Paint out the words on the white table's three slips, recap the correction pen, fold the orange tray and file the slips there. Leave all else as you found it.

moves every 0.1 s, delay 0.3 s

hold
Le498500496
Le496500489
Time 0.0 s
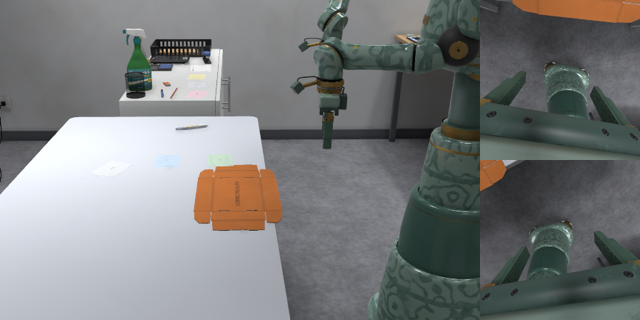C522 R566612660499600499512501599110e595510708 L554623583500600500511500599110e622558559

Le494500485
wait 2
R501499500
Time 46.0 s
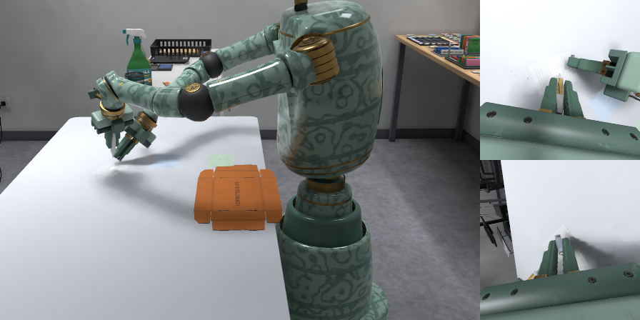C522 R403656648436570467553571547010e474602728 L404641634483590540580490558012e473592570

R548494520499495500500e522511538 L551499520500502497500
R549494520500496500500e526514535 L552499520499502497500
R546496518500496501500e526512530 L548502519499502497500
R533508513500497500500 L534512513
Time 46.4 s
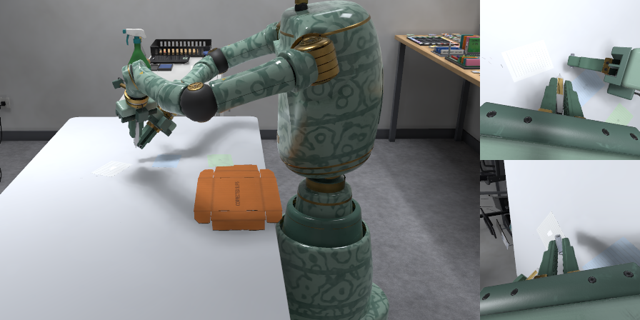C522 R422652656438569462549571550010e481604744 L425638642485591539582489557012e475592562

R518518507500498500500 L519521508
R508515502 L508515503
L503505501
hold
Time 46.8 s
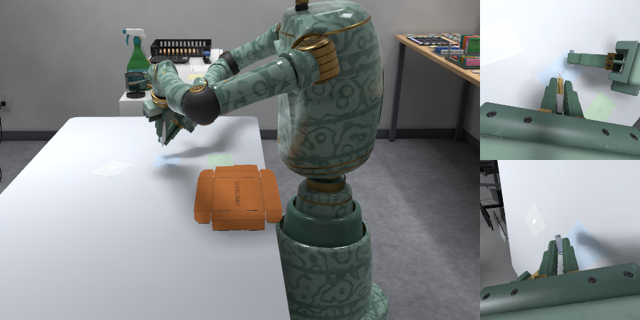C522 R436654661440569460547572552010e489608752 L439642647488592538582488556012e476593561

hold
R500502501
R498509505
R497516508
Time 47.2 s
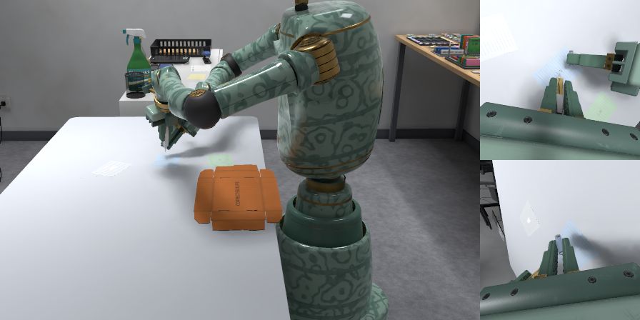C522 R437656662440569459546572552010e491610753 L440644648489592538582487556012e476596561

R498513507
R500506503
R501502500
hold
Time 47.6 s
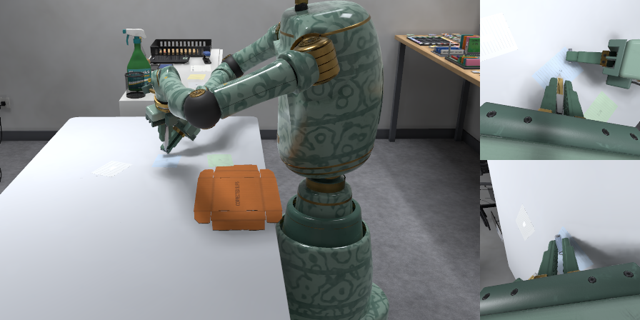C522 R436661664440569459546572552010e492611754 L440645648489592538582487556012e476596561

R501502500
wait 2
L500506503
L501513506
L501515507
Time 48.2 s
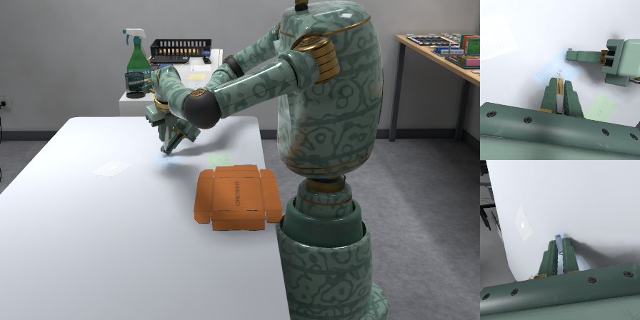C522 R436662664439568459546572552009e493612754 L440644648489592538582487556012e476596561

L501513507
R500501500 L501508504
hold
hold
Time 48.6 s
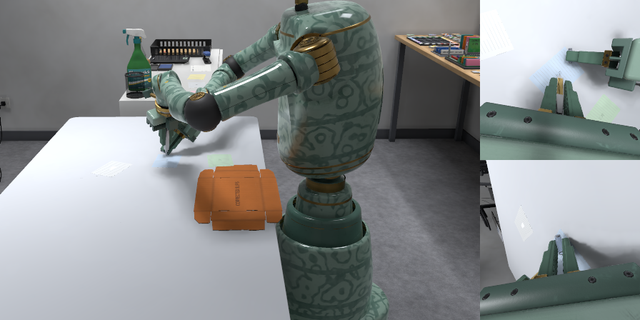C522 R436662664439568459546572552009e493612754 L440650650489592538582487555012e477599564

hold
L499500500
L499501501
L499502502
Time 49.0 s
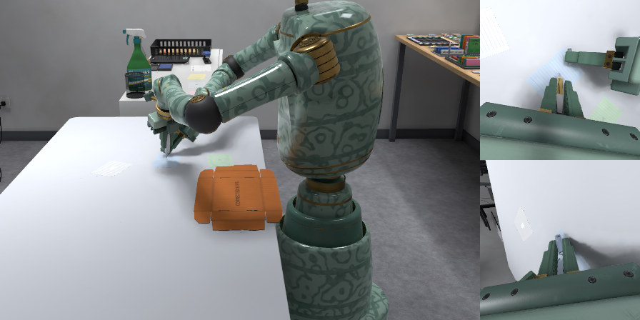C522 R436662664440568459546572552010e493611754 L440651651489592538582487556012e477600564

L499502502
L499502502
R501502500 L500502502
L500502502
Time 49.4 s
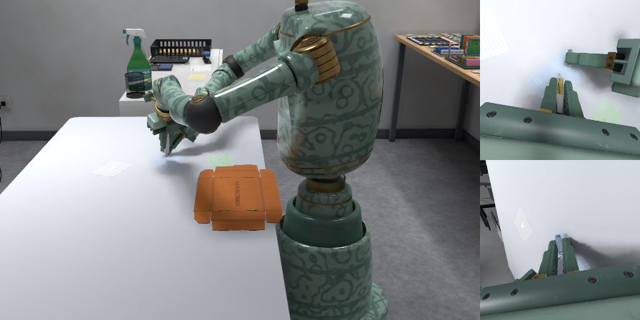C522 R436662664440568459546572552010e493611754 L440652651489592538582487556012e477600565

R501501500 L499502502
L500500500
hold
hold
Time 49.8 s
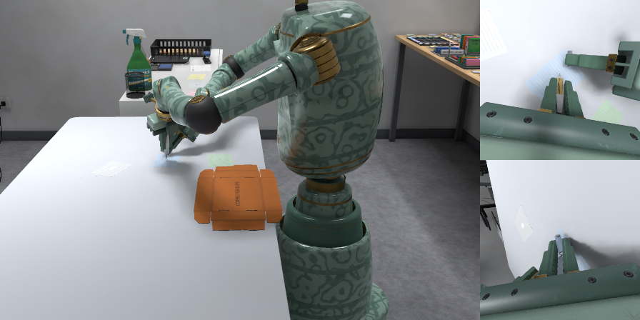C522 R436662664439568459546572552010e493612754 L440653652489592538582487555012e477601566

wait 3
L500500497500501500500
R500502500 L500500494
L500500492
L499500493
R500501500 L499500493
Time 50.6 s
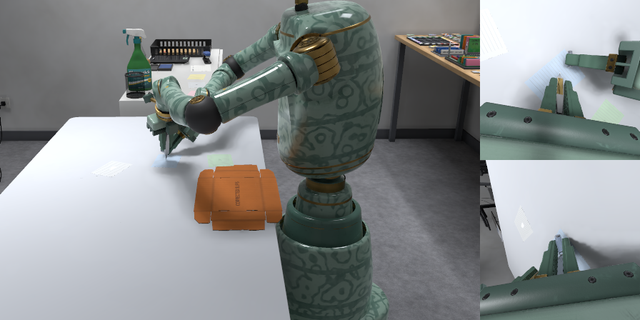C522 R436662664439568459546572552010e493612754 L440653651489592538583487555012e477601564

L500500494
L500498495
R500502500 L500496497
L501496504
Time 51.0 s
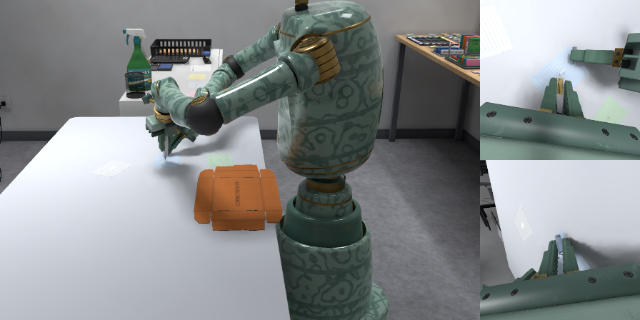C522 R436662664440568459546572552010e493612754 L439653648489592538583487555012e478600562

L502498510
R500501500 L502500513
L502501513
L501502507
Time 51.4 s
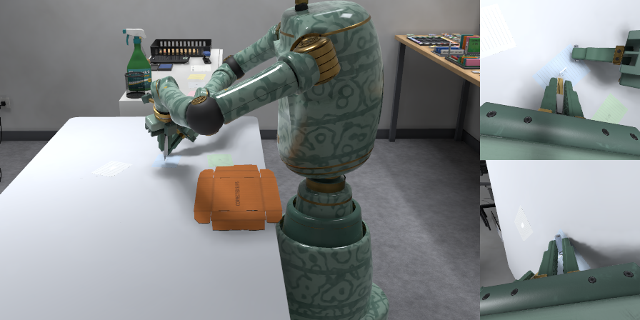C522 R436662664439568459546572552010e493612754 L440652648489592538583487555012e477600563

L500503500
L500502495
R500502500 L500500493
L500500493
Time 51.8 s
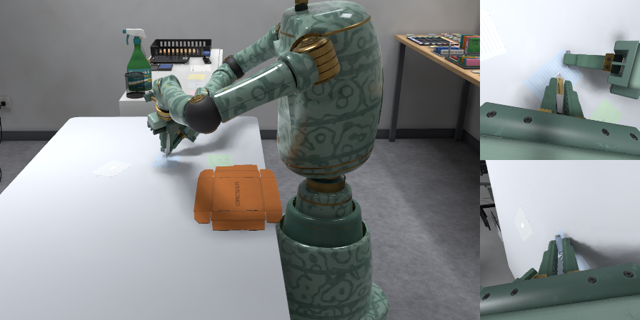C522 R436662664440568459546572552010e493612754 L440652652489592538583487555012e477600566

L499500493
L499500493
L500500494
R500501500 L500498495
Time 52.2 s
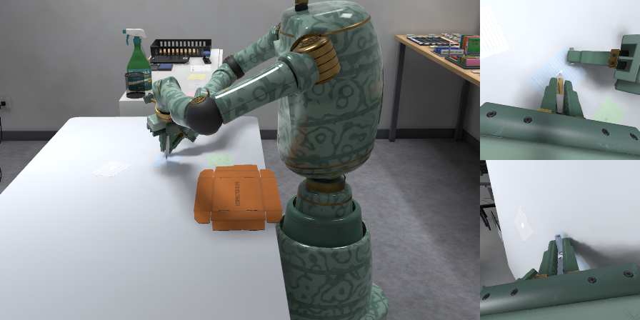C522 R436662664439568459546572552010e493612754 L440653649489592538583487555012e478600563

L500496497
L501497504
L502498511
L502499514
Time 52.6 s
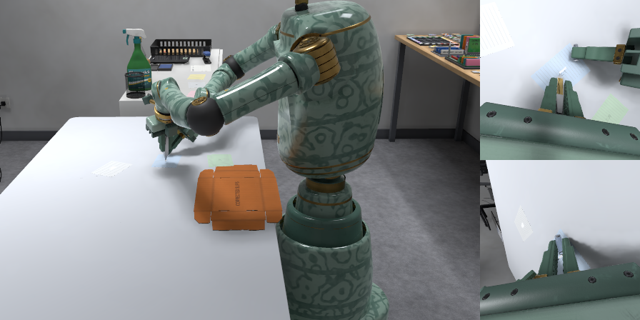C522 R436662664440568459546572552010e493612754 L440652647489592538583487555012e478600561

R500502500 L502500513
L501502506
L500504500
R500501500 L500503495
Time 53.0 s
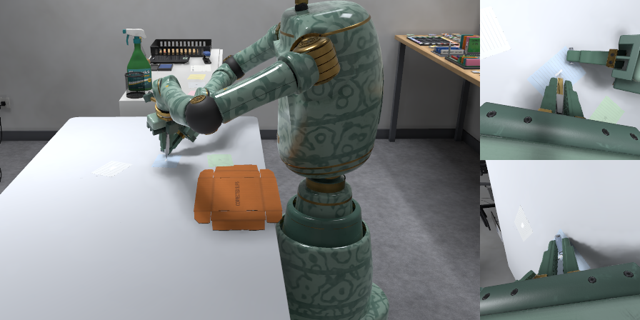C522 R436662664440568459546572552010e493612754 L440652651489592538583487555012e477600565

L500500493
L499500493
R500502500 L499500493
L500500493
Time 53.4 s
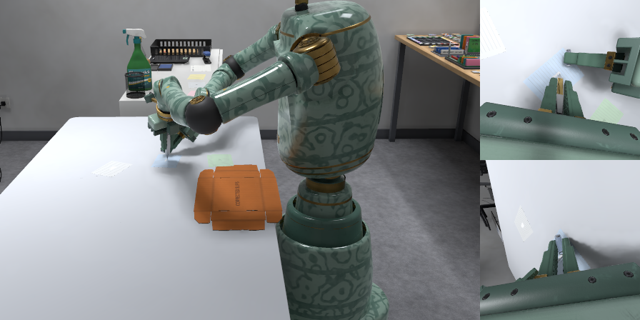C522 R436662664440568459546572552010e493612754 L440653651489592539583487555012e477601564

L500500493
R500501500 L500498494
L500496496
hold
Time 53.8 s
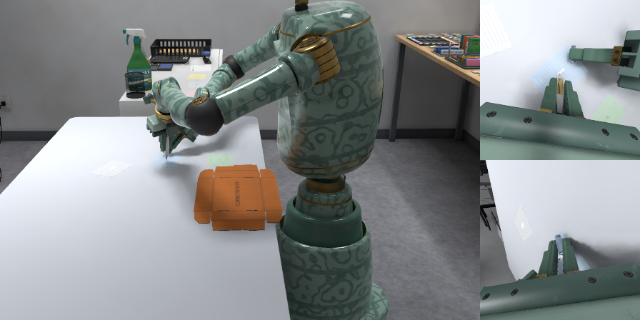C522 R436662664439568459546572552010e493612754 L440653648489592538583487555012e478601562

L500498500
R500502500
hold
L500500501
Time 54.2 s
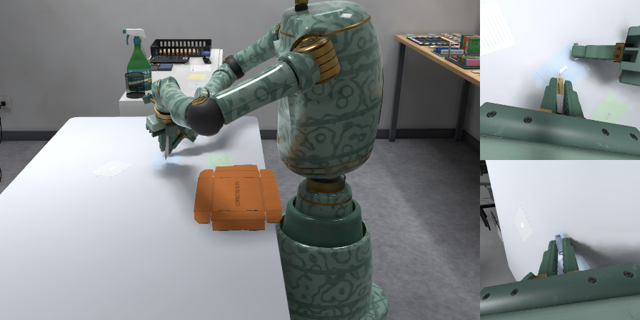C522 R436662664440568459546572552010e493612754 L440652647489592538583487555012e478600561

R500501500 L501500506
L502500511
L502500513
L502500513
L501502507
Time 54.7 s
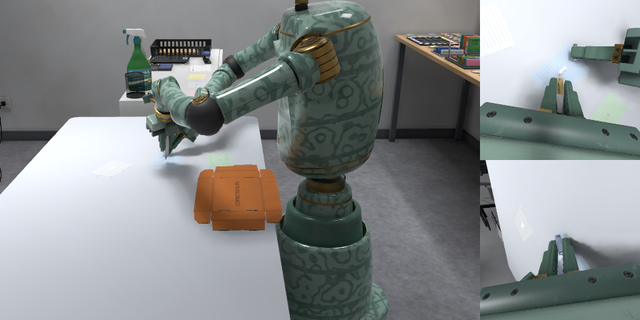C522 R436662664440568459546572552010e493612754 L440652648489592538583487555012e478600562

R500502500 L501503500
L500502495
L500500493
R500501500 L500500493
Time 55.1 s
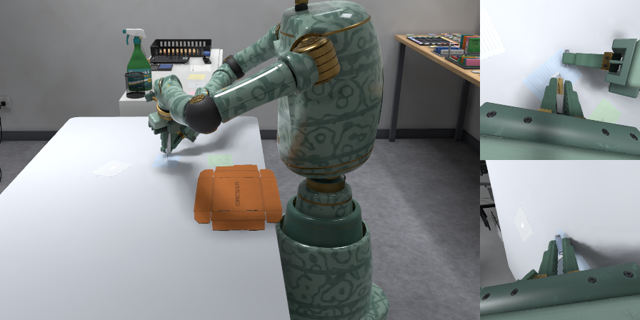C522 R436662664440568459546572552010e493612754 L441652652489592538583487555012e477600566

L499500493
L499500492
L500500493
L500498494
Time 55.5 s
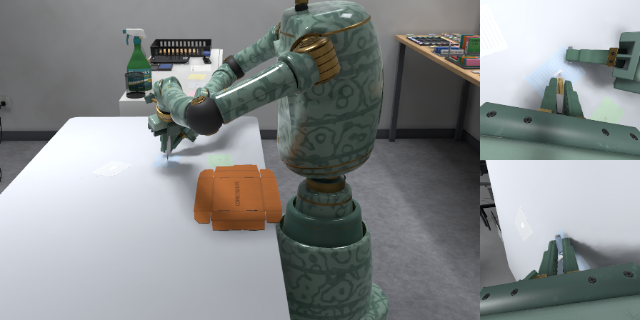C522 R436662664440568459546572552010e493612754 L441653650489592538583487555012e478601563

L500496497
L501496504
R500502500 L502498511
L502500513
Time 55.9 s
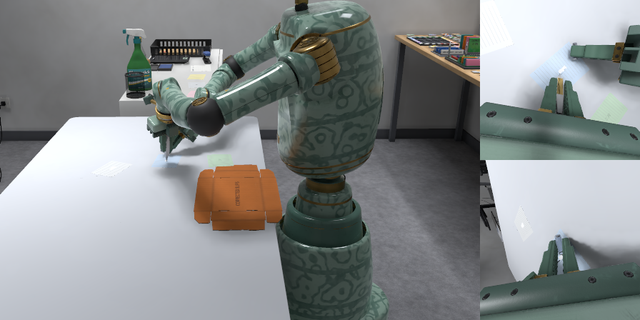C522 R436662664440568459546572552010e493612754 L441653647489592538583487555012e478600561

R500501500 L502501512
L501502506
L500503499
L500502495
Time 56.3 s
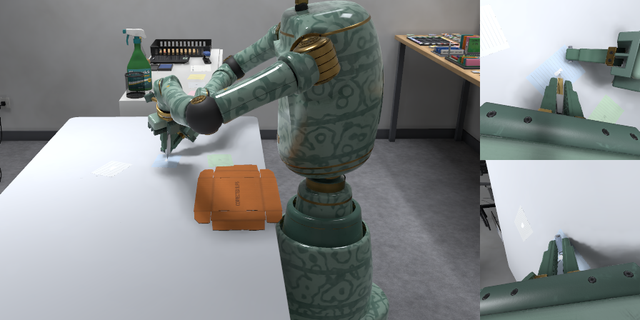C522 R436662664439568459546572552010e493612754 L441652651489592538583487555012e477600565

L500500494
L500500494
R500502500 L500500493
L500500493
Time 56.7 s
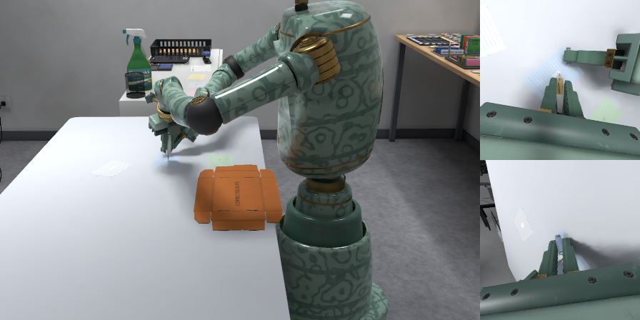C522 R436662664440568459546572552010e493612754 L441653651489592538583487555012e477601564

L499500493
R500501500 L499498495
L500496497
L501496503
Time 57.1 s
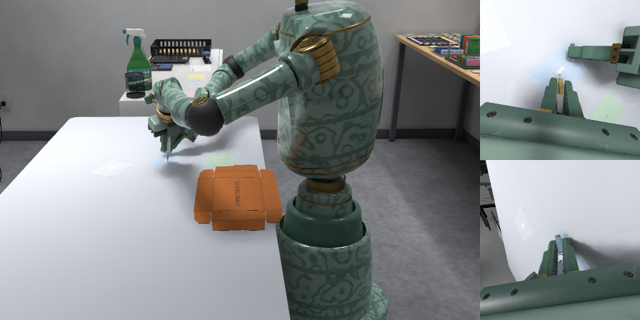C522 R436662664439568459546572552010e493612754 L441653648489592538583487555012e478601562

L502498509
R500502500 L502500512
L502500511
L501502506
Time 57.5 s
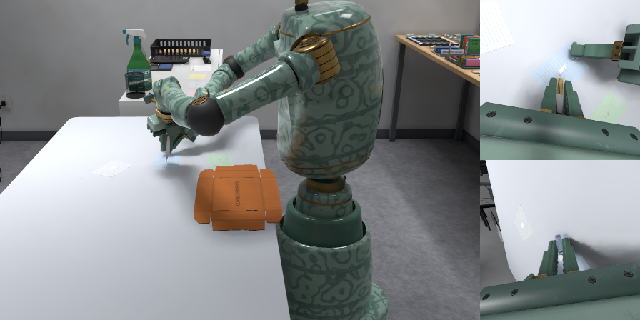C522 R436662664440568459546572552010e493612754 L441652648489592538583487555012e478600562

R500501500 L500504499
L500503495
L500500493
L500500493
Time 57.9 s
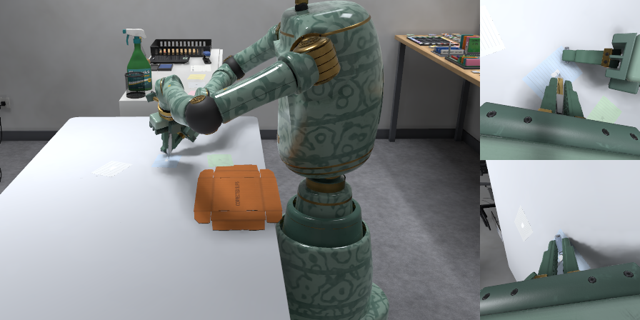C522 R436662664440568459546572552010e493612754 L442652651489592538583487555012e477601564

R500502500 L500500493
L499500493
L499500493
L500498495
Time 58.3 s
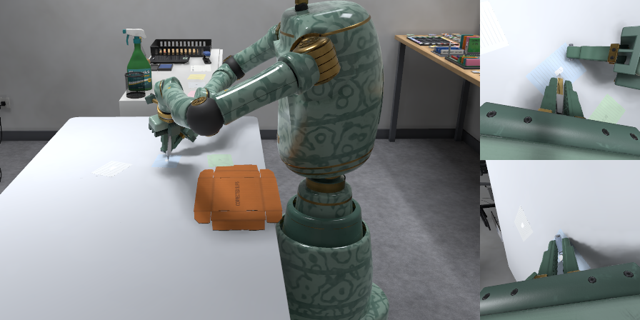C522 R436662664440568459546572552010e493612754 L442653648489592538583487555012e478601561

L500496497
R500501500 L499496498
hold
hold
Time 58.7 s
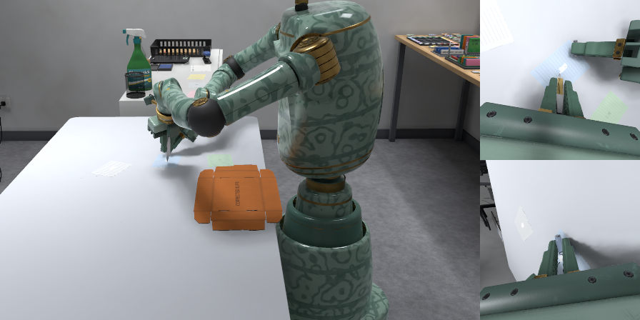C522 R436662664439568459546572552010e493612754 L441652646489592538583487555012e479600560

hold
L501500506
R500502500 L503500512
L503500514
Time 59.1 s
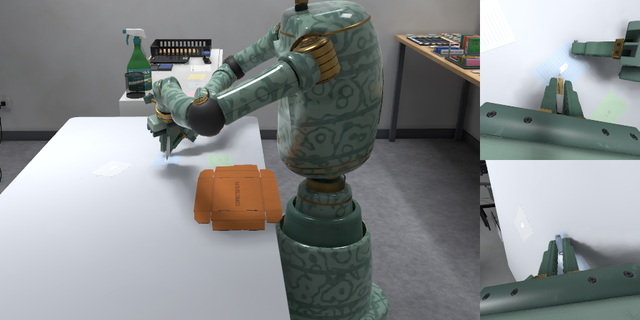C522 R436662664440568459546572552010e493612754 L441652645489592538583487555012e479600559

L502500513
L501502507
L500503499
R500501500 L500502495
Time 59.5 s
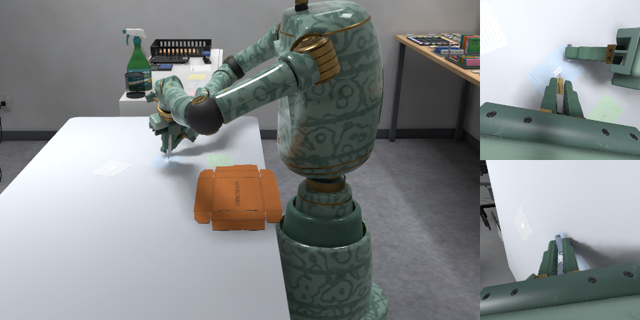C522 R436662664439568459546572552010e493612754 L442652650489592538583487555012e478600562

L500501493
L500500493
L500500493
L500500493
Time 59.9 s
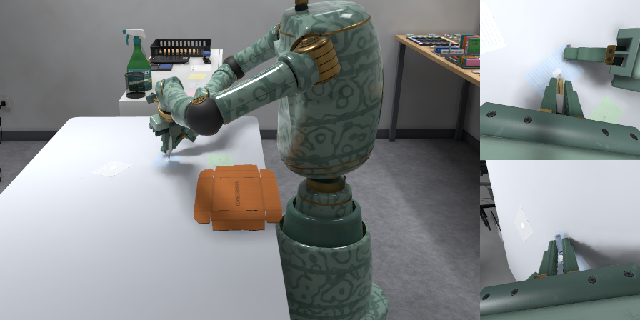C522 R436662664440568459546572552010e493612754 L442653650489592538583487555012e478601563

L499500493
R500502500 L499498494
L499495497
L497489504
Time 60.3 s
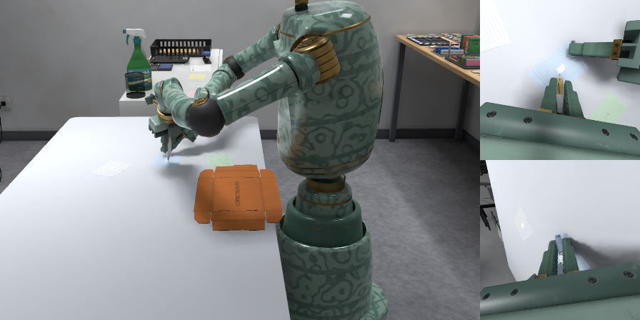C522 R436662664440568459546572552010e493612754 L442653647489592538583487555012e479601561

L495485510
L494485511
R500501500 L495488509
L497493505
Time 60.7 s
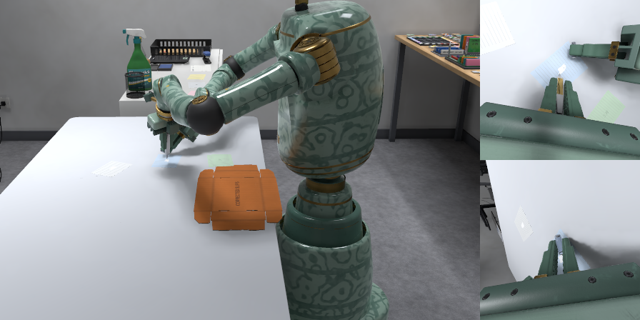C522 R436662664439568459546572552010e493612754 L440649648489592538583487555012e477598561

hold
hold
L501506501
L502512503
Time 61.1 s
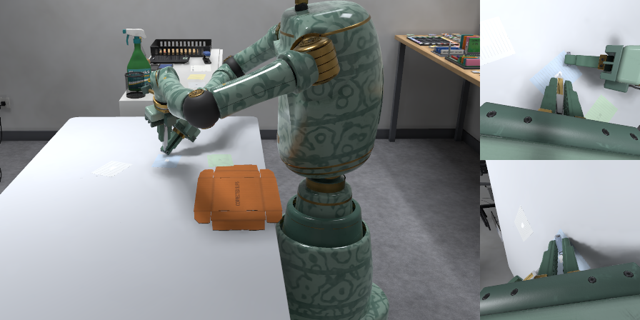C522 R436662664440568459546572552010e493612754 L439646650489592538583487555012e476596564

R500502500 L502514505
L502513504
L501510501
R500501500 L500506498
